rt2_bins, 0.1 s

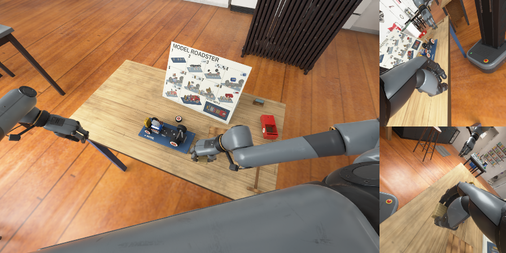R 353 -123 80, 0 0 -100, 40 92 0, 36, tips 17 19 123, 26 71 125, 6 71 125, -13 41 58. L 547 387 104, -1 1 -100, 17 98 0, 11, tips 17 -41 123, 25 -68 125, 6 -68 125, -14 -43 56. Base. Head -13 58. Camera 117 -15 735, 52 -12 -85, -22 -98 0

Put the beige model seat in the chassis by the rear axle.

0 134 135 132 128 128 114 199 128 128 128 128 128 128 128 128 128 128 129 127 128 128 128 128 128 128 227 128 128 128 128 128 128 128 128 128 128 128 128 128 128 128 128 128
